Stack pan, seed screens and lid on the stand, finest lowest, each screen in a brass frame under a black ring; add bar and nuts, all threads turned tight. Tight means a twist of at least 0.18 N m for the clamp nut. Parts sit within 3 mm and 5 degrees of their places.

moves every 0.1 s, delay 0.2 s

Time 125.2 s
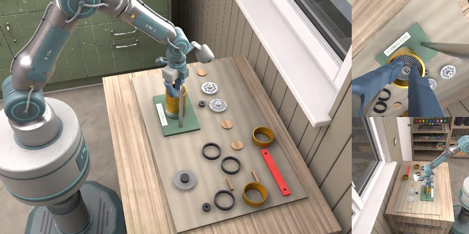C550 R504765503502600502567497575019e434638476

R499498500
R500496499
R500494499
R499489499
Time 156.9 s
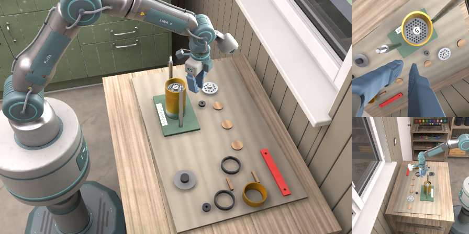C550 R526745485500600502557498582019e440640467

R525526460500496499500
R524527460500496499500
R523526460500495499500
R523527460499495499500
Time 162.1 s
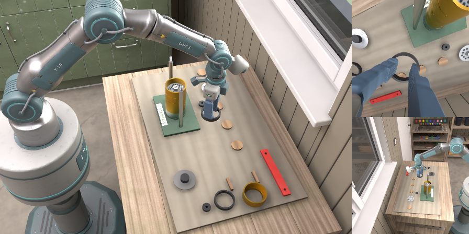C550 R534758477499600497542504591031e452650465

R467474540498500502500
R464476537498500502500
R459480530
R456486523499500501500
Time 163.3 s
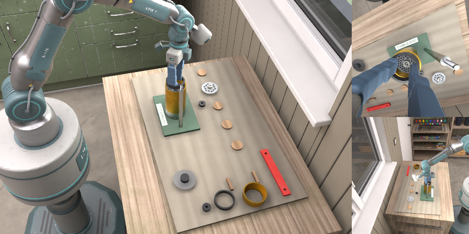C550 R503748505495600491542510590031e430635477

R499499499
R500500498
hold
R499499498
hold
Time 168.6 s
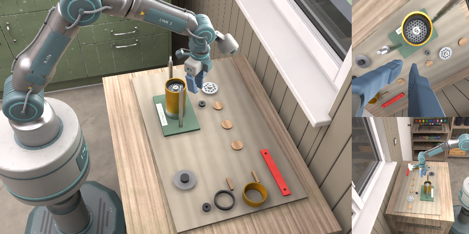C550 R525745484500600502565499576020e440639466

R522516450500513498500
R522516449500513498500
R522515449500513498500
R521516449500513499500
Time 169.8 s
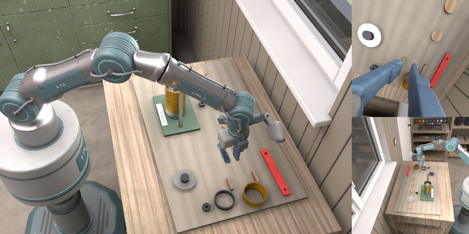C550 R553765423504600502595495530020e461663439

R516525463499510499500
R513528474500507499500
R507524486
R503518496499501499500
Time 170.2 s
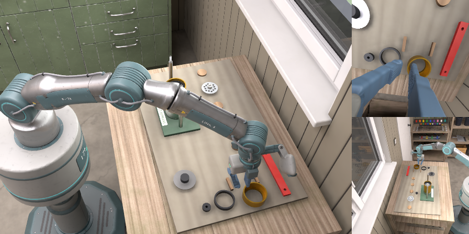C550 R560775405505600501599495514020e468680429

R500508500
hold
R499498501
hold
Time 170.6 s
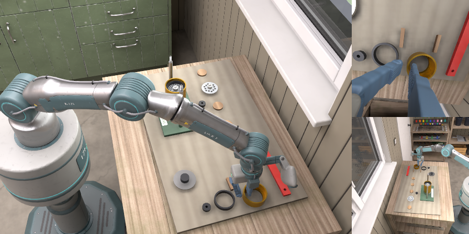C550 R562782402506600501599494513020e470688427

hold
hold
R498498502
R498498503
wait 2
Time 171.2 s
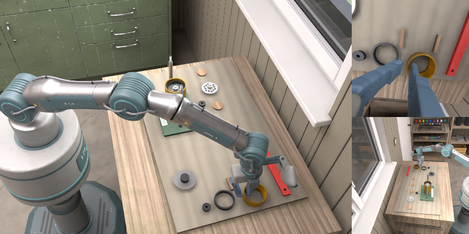C550 R562782403506600501599494513020e470688427

hold
R499508502
R500518502
R500521502
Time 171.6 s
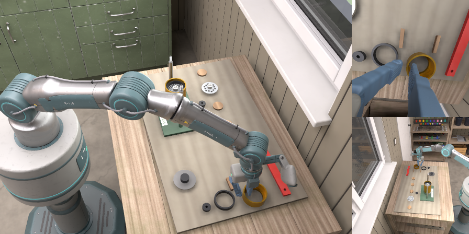C550 R562782403506600501599494513020e470687427

R500515501500501500480
R499508501
R498504501
R497501501
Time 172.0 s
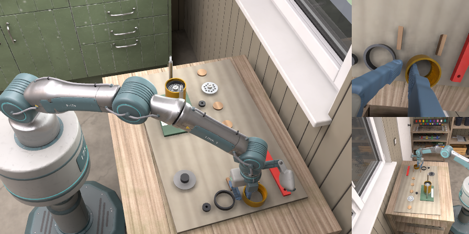C550 R562790403506600501599494512017e472692427

R496501501
hold
hold
hold
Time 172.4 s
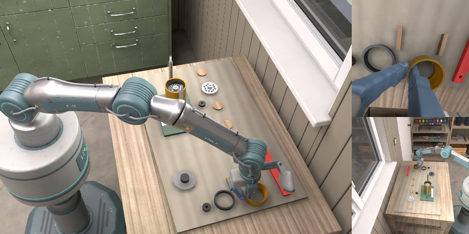C550 R562791403506600501599494512006e472692427

R497491502
R495481504500499500500
R492468513
R488463524500498500500
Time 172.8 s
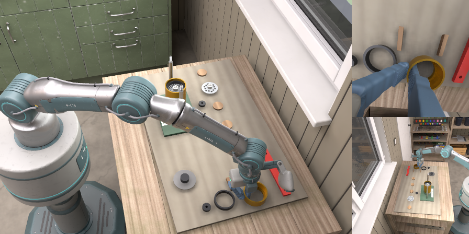C550 R562788404506600501599494512006e471689427

R484463536500498500500
R480467542500497500500
R477470546500497500500
R477471547500497500500
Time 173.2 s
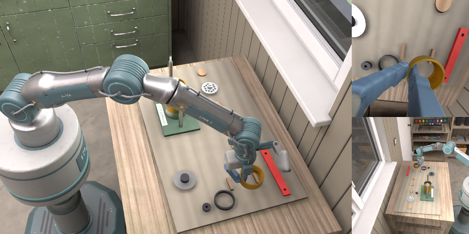C550 R557776414506600501599493515006e467676432

R477472548501497500500
R477473548501497499500
R477474548501497499500
R477474548501497499500
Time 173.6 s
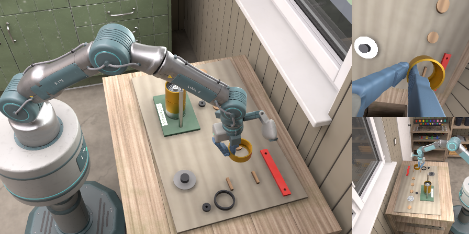C550 R547763436508600501598492520006e456655445

R478474548501497500500
R477474548500497500500
R477474548500497500500
R476474547501497499500
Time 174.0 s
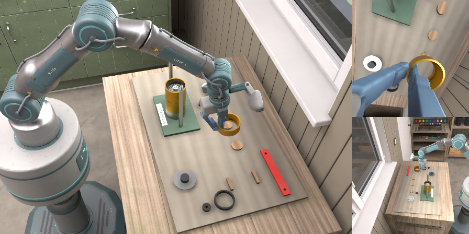C550 R538753456509600502597491524006e446644455

R476476547501497499500
R475477547501497499500
R472479546
R469481545501498500500
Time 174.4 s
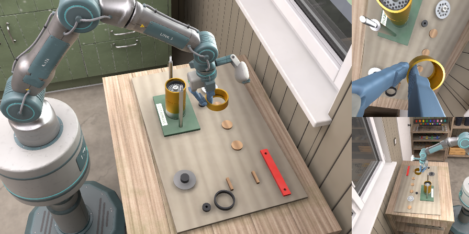C550 R528743476511599502595489528006e436636463

R463484541501498500500
R458486535501498500500
R452491526501498500500
R450496517501498500500
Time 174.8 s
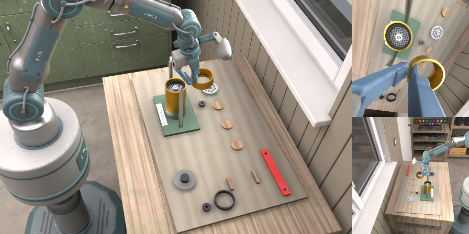C550 R516737492511599503595488530006e427631467

R456505509
R467513505
R482518502500499501500
R493516500
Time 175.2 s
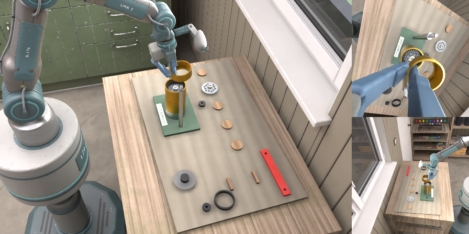C550 R497737499512599504594487532006e413625468

R498509499
R499502499
hold
hold
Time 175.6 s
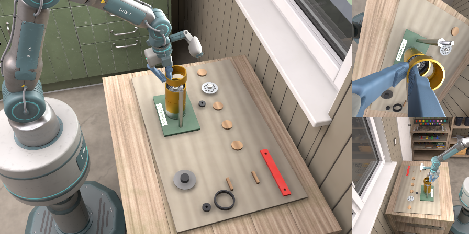C550 R495743499511599504594489533006e413625469

hold
hold
R499499498
R499499497
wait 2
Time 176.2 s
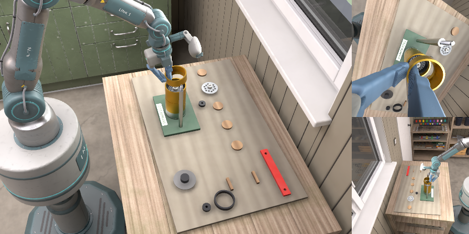C550 R495743499511599504594488533006e413625468

R499498499
hold
R499501499
R499509498
R499513498
R499511498500500499500
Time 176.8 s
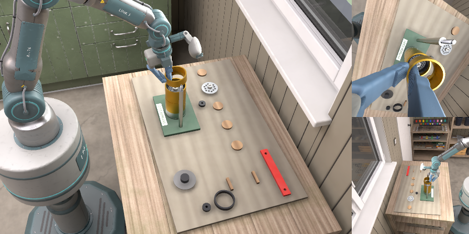C550 R495744499511599504594488533006e413625468

R498506499
R496502499
R496500498500500502500
R497499498499500504500
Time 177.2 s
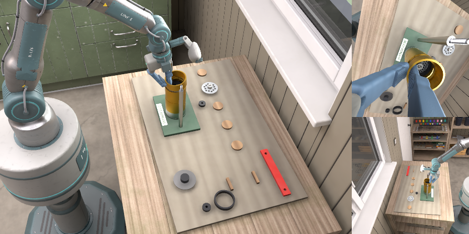C550 R494749498512599503594488533006e415626469

R499500499498500506500
R500500500497500507500
R500500500498500507500
R500499500
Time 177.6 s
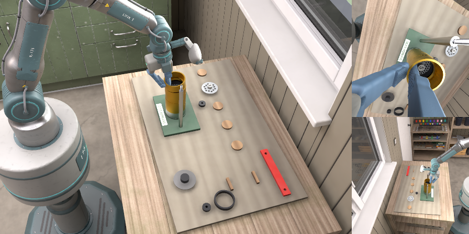C550 R494749498507600502594493533006e418627470

R500500500
hold
hold
R499499499500500500522
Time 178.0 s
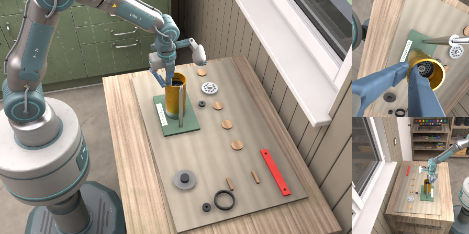C550 R494750498500600500594500533006e421629471

hold
hold
hold
hold
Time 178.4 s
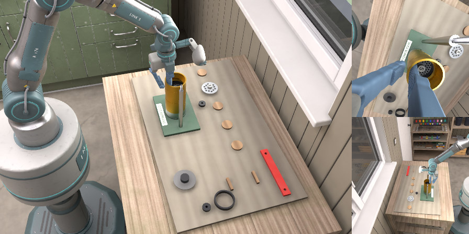C550 R494750498500600500595500533028e421629471

R500497500
R501495500
R501490500
R500485500
